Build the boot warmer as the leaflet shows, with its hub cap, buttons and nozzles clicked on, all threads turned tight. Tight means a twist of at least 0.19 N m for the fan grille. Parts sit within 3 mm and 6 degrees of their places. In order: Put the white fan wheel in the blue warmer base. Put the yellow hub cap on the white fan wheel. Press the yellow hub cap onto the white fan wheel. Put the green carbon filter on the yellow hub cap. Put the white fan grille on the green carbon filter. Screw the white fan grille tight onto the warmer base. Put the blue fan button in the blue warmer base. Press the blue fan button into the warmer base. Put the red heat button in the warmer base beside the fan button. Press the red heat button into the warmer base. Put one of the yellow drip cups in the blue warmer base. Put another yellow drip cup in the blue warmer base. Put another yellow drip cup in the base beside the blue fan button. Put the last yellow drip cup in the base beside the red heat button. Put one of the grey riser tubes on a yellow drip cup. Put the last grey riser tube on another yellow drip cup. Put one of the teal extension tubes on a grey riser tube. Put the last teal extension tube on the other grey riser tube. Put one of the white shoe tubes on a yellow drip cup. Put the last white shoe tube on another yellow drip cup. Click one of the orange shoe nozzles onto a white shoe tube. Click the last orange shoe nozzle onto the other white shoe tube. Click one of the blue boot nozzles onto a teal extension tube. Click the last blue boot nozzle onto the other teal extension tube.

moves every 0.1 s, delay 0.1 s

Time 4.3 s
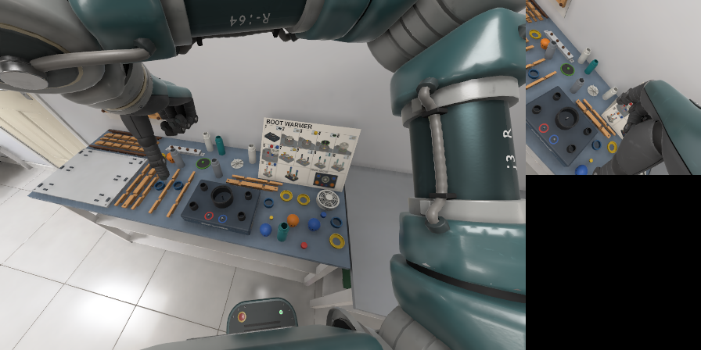C551 R459552311500600500490500599072t515488623i515606624m506544575r490540566l478539560e539506312

B513549478
B514554475
B516559473
B517562472
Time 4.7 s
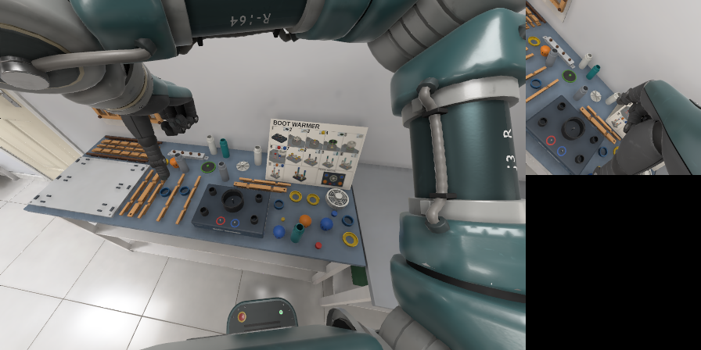C551 R460552311500600500490500599072t515488623i515606624m506544575r490540566l478539560e539506312

B518565471
B518566470
B518566469
B518564470
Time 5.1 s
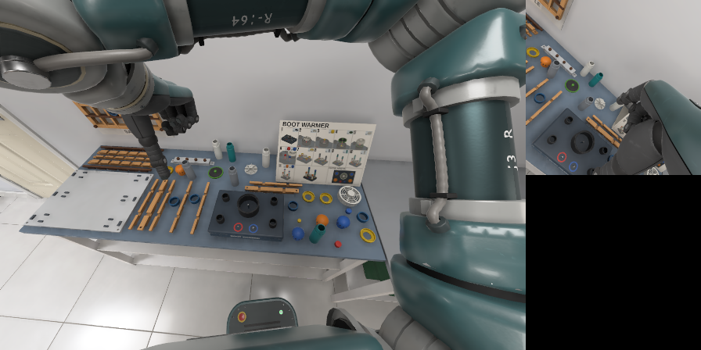C551 R460552311500600500490500599072t515488623i515606624m506544575r490540566l478539560e539506312

B517562471
B516559473
B515555475
B513550478
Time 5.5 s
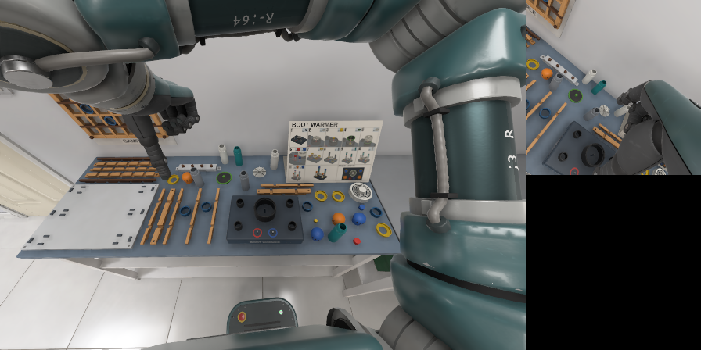C551 R460552311500600500490500599072t515488623i515606624m506544575r490540566l478539560e542506312

B511544480
B509537483
B508528487
B506520491
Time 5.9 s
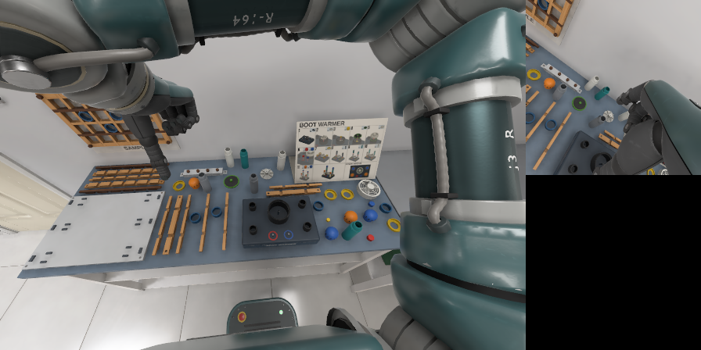C551 R460552311500600500490500599072t515488623i515606624m506544575r490540566l478539560e543506312

B503512495
hold
hold
hold
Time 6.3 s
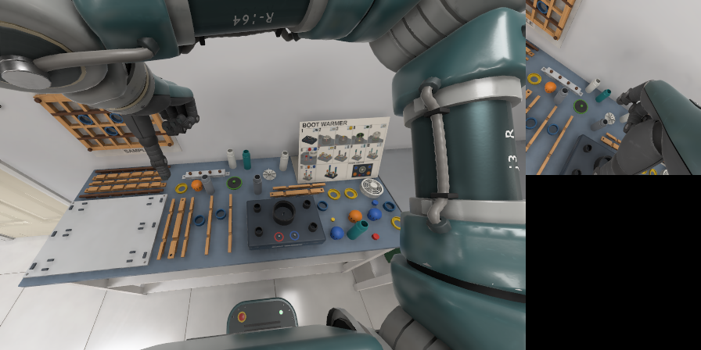C551 R460552311500600500490500599072t515488623i515606624m506544575r490540566l478539560e543506312

hold
hold
hold
hold
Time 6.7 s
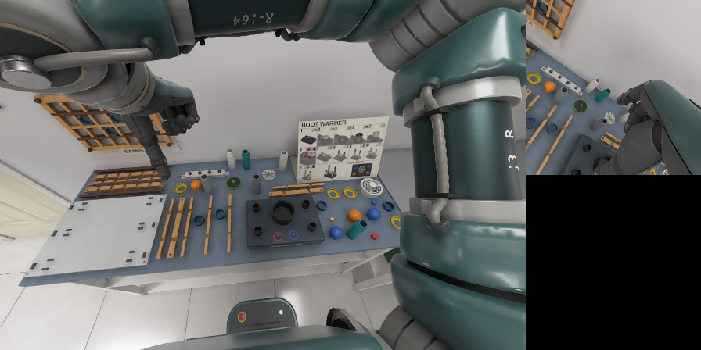C551 R460552311500600500490500599072t515488623i515606624m506544575r490540566l478539560e542506312

hold
hold
hold
R498502497498500501500
R497505495495501503500
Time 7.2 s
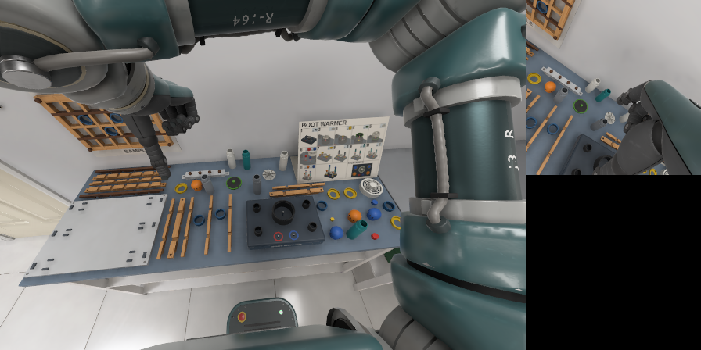C551 R460552311500600500490500599072t515488623i515606624m506544575r490540566l478539560e542506312

R495509492490502505500e505506504
R493513487485503508500e507507504
R491515482480505510500e509511506
R489515478475506513500e511515508
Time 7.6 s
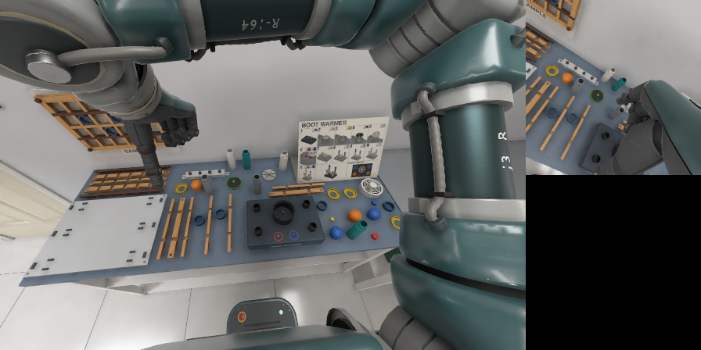C551 R458556307491598483492516598072t515488623i515606624m506544575r490540566l478539560e543508313

R487513475470509515500e513518509
R485509471466512516500e515521510
R483503469461516517500e516524510
R481494471456519517500e518527510
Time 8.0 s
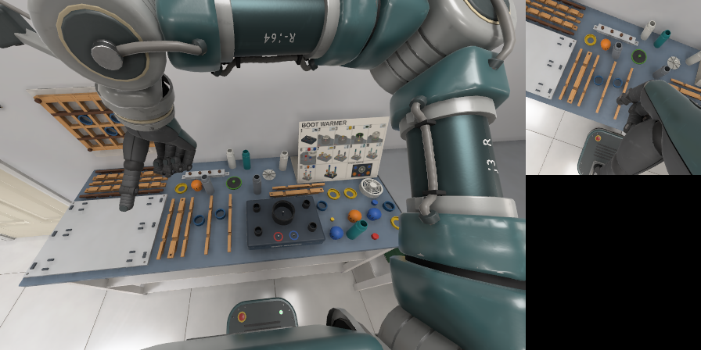C551 R452560294467578447498556583072t515488623i515606624m506544575r490540566l478539560e548515317

R480485476451523517500e520529509
R479476485446527516500e522532508
R479469497442531515500e523534506
R481465513438533512500e524534504
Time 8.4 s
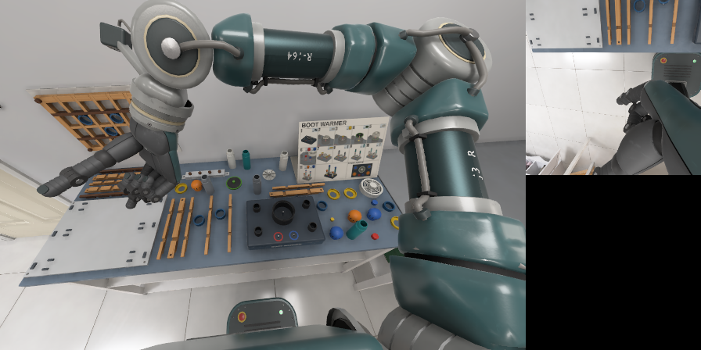C551 R442551285432519429500597526072t515488623i515606624m506544575r490540566l478539560e556526320

R484465531435535510500e523537503
R489471550432536508500e524538501
R496482567430537505500e526538498
R505498580429537503500e526537495
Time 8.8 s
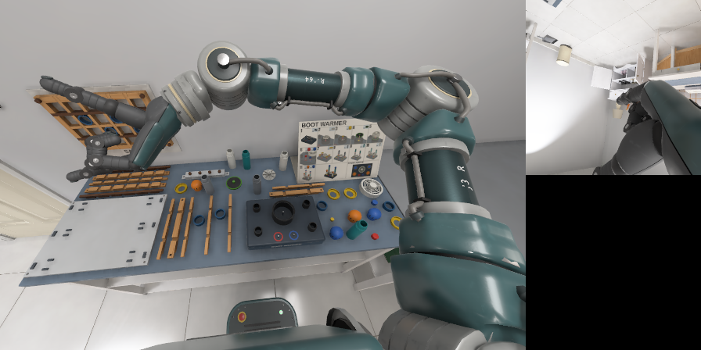C551 R436536303408464482480579442072t515488623i515606624m506544575r490540566l478539560e565539321

R514517587428537502500e526537493
R523538589428537501500
R532557583429536500500
R540574572430536500500
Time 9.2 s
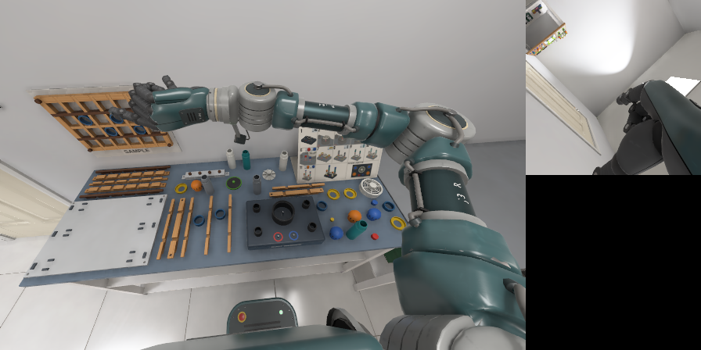C551 R441543337417480553445511417072t515488623i515606624m506544575r490540566l478539560e575553319

R546585557433535499500e521531486
R550591541438534498500
R552590525444533496500
R553584513450531494500
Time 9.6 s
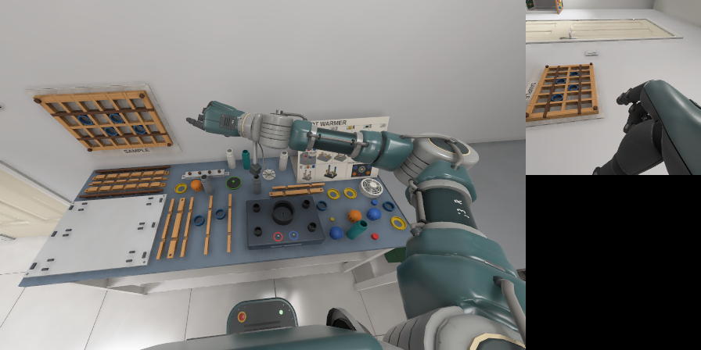C551 R463583364456556571413454483072t515488623i515606624m506544575r490540566l478539560e583565313

R551576501456529493500
R548567493461526493500
R543557486466523493500
R537547483471520494500
